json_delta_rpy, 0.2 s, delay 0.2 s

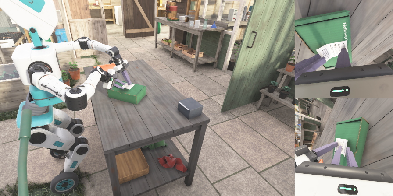R 513 -169 109, 67 33 -66, -52 -43 -74, 19. L 587 -117 92, 31 -23 -92, 77 63 11, 0. Base. Camera 189 -1203 689, 38 75 -54, 89 -45 1

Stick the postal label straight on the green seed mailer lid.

{"right": {"position": {"x": 14.6, "y": -22.6, "z": 13.3}, "rotation": {"roll": -2.0, "pitch": 2.8, "yaw": 1.5}, "grip": 0.32}}
